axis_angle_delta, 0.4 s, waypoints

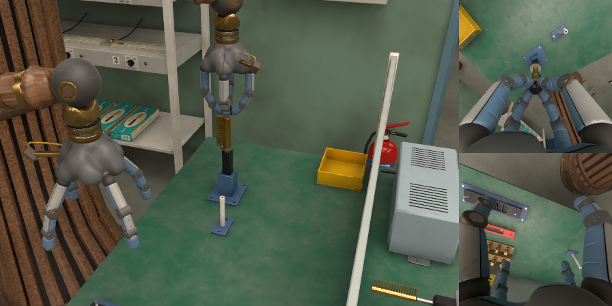R 659 -159 973, 0 0 -100, 0 100 0, 195, tips 0 -110 179, 109 0 179, 0 109 179, -109 0 179. L 573 286 1032, 0 0 -100, 61 -79 0, 18, tips 0 18 178, 19 0 178, -1 -19 178, -19 0 179. Camera 1369 -505 1550, -61 61 -50, 71 70 -1

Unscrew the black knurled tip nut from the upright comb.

right rotation: -0.67 -0.75 0.01 0.1
left position: 0.1 0.0 0.2; rotation: 0.02 -0.03 -1.00 11.1; gripper: 2.1; thumb: 0.0 0.2 0.0; index: 0.1 0.0 0.0; middle: 0.0 -0.1 0.0; ring: -0.1 0.0 0.0
